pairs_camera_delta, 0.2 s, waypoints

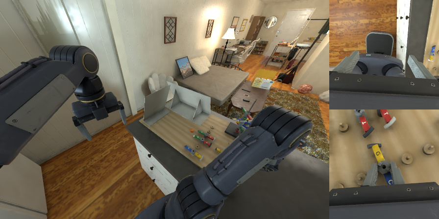R 396 285 697, -30 26 92, 88 -29 37, 28. L -203 66 391, 0 78 62, 80 -37 47, 110. Base. Camera 701, 0 -78 -62

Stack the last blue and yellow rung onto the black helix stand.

R: position x=+1 y=+0 z=+0 grip=-28 | L: position x=+0 y=+0 z=+0 | base forward=+0 left=+0 turn_left=+0.0
